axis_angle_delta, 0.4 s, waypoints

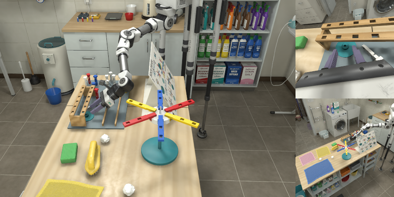R 970 253 913, 75 -35 -55, -43 -90 0, 46. Base. Camera 1437 1305 1741, -51 -64 -57, -78 63 -1

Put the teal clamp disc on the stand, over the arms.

position: 3.1 -1.5 -2.1; rotation: -0.11 -0.50 0.86 0.1
base: 0.0 0.0 0.0
